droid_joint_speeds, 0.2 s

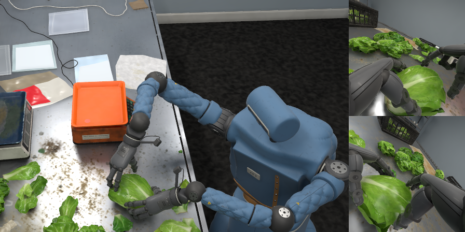R joints -9 122 47 101 95 -64 39, 659 -366 86, 0 0 -100, 100 -4 0, 96, tips 17 -9 123, 29 103 124, 6 103 124, -13 40 66. L joints 114 -7 -81 66 66 -41 95, 670 -277 50, -17 -81 -56, -99 15 7, 96, tips 17 13 121, 29 -106 123, 6 -107 125, -18 -107 121. Torso joints 64. Camera 1542 451 1382, -63 -44 -64, -60 80 4

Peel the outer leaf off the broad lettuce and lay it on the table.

[0.00, 0.00, 0.00, 0.00, 0.00, 0.00, 0.00, 0.00, 0.000, 0.000, 0.000, 0.000, 0.000, 0.000, 0.000, 0.000, 0.000, 0.000, 0.000, 0.000, 0.00, 0.00, 0.00, 0.00, 0.00, 0.00, 0.00, 0.09, 0.000, -0.064, 0.008, -0.005, 0.055, 0.006, 0.000, 0.026, 0.000, 0.001, 0.024, 0.000, 0.000]
